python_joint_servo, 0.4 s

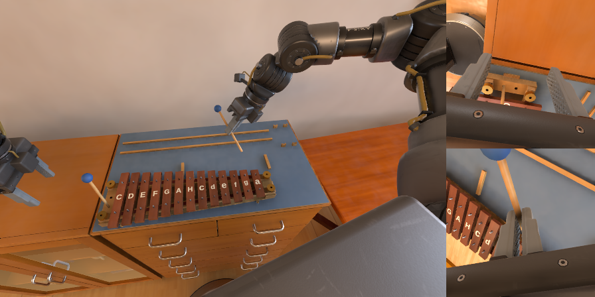R joints 108 50 -112 113 -50 12 -45, 523 -222 1094, 14 46 -88, 40 -84 -37, 5. L joints 117 37 -120 107 -71 16 51, 515 294 1097, 0 0 -100, 96 -27 0, 70. Torso joints 829. Base. Camera 122 -29 1521, 60 -25 -76, -39 -92 0
right.servo_j([1.885, 0.864, -1.948, 1.971, -0.866, 0.204, -0.779])
right.gripper.move(0.005)
left.servo_j([2.036, 0.643, -2.098, 1.861, -1.245, 0.285, 0.897])
left.gripper.move(0.070)
torso.move(0.829)
base.move(0.000, 0.000, 0.000)

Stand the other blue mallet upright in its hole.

right.servo_j([1.701, 0.753, -1.865, 2.040, -0.552, 0.009, -1.014])
right.gripper.move(0.000)
left.servo_j([2.025, 0.643, -2.101, 1.862, -1.238, 0.274, 0.899])
torso.move(0.834)
